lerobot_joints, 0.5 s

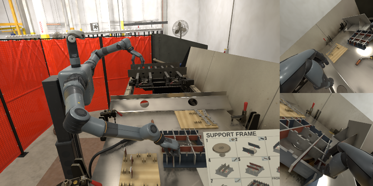R joints 12 77 -42 96 28 -28 66, 583 -461 85, 13 2 -99, 97 -20 13, 7, tips 23 28 124, 25 60 124, 6 44 74, -13 40 66. L joints 74 100 -44 125 103 -69 28, 516 240 484, 0 -1 -100, -92 39 0, 45, tips 17 -16 123, 26 -78 125, 6 -77 125, -15 -78 121. Torso joints 865. Base. Camera 315 -1128 714, 14 93 -34, 98 -17 -5
{"right_j1.pos": 11.6, "right_j2.pos": 77.5, "right_j3.pos": -42.0, "right_j4.pos": 96.2, "right_j5.pos": 28.1, "right_j6.pos": -28.3, "right_j7.pos": 65.9, "right_grip.pos": 7, "right_thumb_x.pos": 23.2, "right_thumb_y.pos": 28.4, "right_thumb_z.pos": 123.9, "right_index_x.pos": 24.7, "right_index_y.pos": 60.0, "right_index_z.pos": 124.3, "right_middle_x.pos": 5.6, "right_middle_y.pos": 43.8, "right_middle_z.pos": 74.2, "right_ring_x.pos": -13.1, "right_ring_y.pos": 40.3, "right_ring_z.pos": 66.4, "left_j1.pos": 74.2, "left_j2.pos": 100.5, "left_j3.pos": -44.2, "left_j4.pos": 125.4, "left_j5.pos": 102.8, "left_j6.pos": -69.2, "left_j7.pos": 28.0, "left_grip.pos": 47, "left_thumb_x.pos": 17.2, "left_thumb_y.pos": -16.2, "left_thumb_z.pos": 123.2, "left_index_x.pos": 26.4, "left_index_y.pos": -77.8, "left_index_z.pos": 124.6, "left_middle_x.pos": 5.6, "left_middle_y.pos": -77.3, "left_middle_z.pos": 124.8, "left_ring_x.pos": -15.4, "left_ring_y.pos": -78.1, "left_ring_z.pos": 120.6, "t1.pos": 864.8, "forward.pos": 0.0, "left.pos": 0.0, "turn_left.pos": 0.0}

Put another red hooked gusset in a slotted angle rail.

{"right_j1.pos": 12.9, "right_j2.pos": 85.4, "right_j3.pos": -41.3, "right_j4.pos": 102.4, "right_j5.pos": 34.4, "right_j6.pos": -29.8, "right_j7.pos": 66.2, "right_grip.pos": 18, "right_thumb_x.pos": 21.1, "right_thumb_y.pos": 18.4, "right_thumb_z.pos": 125.4, "right_index_x.pos": 24.7, "right_index_y.pos": 62.0, "right_index_z.pos": 125.3, "right_middle_x.pos": 5.6, "right_middle_y.pos": 44.0, "right_middle_z.pos": 74.6, "right_ring_x.pos": -13.3, "right_ring_y.pos": 40.3, "right_ring_z.pos": 66.5, "left_j1.pos": 74.0, "left_j2.pos": 100.4, "left_j3.pos": -44.4, "left_j4.pos": 125.6, "left_j5.pos": 102.5, "left_j6.pos": -68.8, "left_j7.pos": 28.1, "left_grip.pos": 47, "left_thumb_x.pos": 17.1, "left_thumb_y.pos": -16.3, "left_thumb_z.pos": 123.2, "left_index_x.pos": 26.6, "left_index_y.pos": -78.5, "left_index_z.pos": 124.6, "left_middle_x.pos": 5.6, "left_middle_y.pos": -77.5, "left_middle_z.pos": 124.8, "left_ring_x.pos": -15.4, "left_ring_y.pos": -78.1, "left_ring_z.pos": 120.4, "t1.pos": 867.8, "forward.pos": 0.0, "left.pos": 0.0, "turn_left.pos": 0.0}
